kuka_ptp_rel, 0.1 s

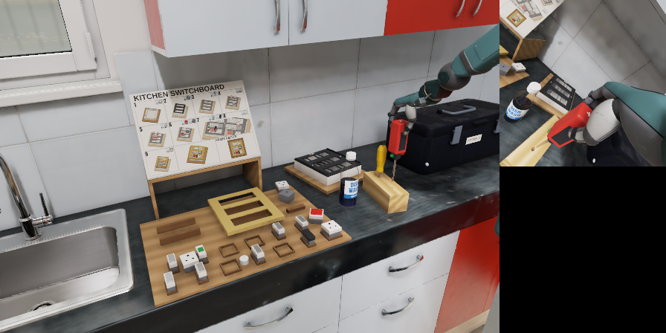R joints 94 1 129 2 -2, 40 -487 291, -3 -17 -98, -4 -98 18, 37, tips 15 21 125, 21 72 125, 4 72 125. Torso joints 698. Base. Camera 871 258 652, -34 -84 -42, -92 40 -6

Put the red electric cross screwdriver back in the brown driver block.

PTP_REL {A1 0.07, A2 0.61, A3 0.18, A4 -0.77, A5 0.14}
GRIP(21.6)
